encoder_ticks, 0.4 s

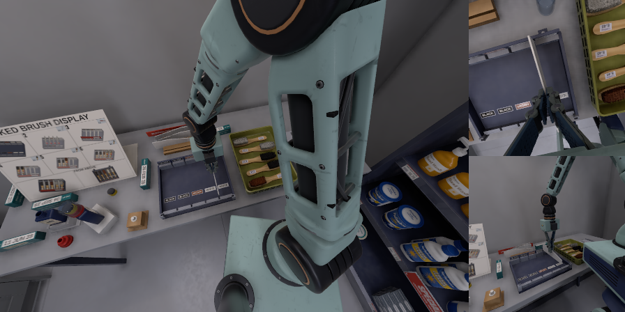R joints -37 23 9 128 -8 30 31, 291 263 98, 0 0 -100, 37 -93 0, 2. Torso joints 394. Base. Camera -12 143 695, 53 6 -85, 11 -99 0
1626,2311,2153,3504,1959,2384,2395,2,394,0,0,2048

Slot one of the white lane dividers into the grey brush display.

1614,2359,2139,3505,1944,2335,2408,0,394,0,0,2048
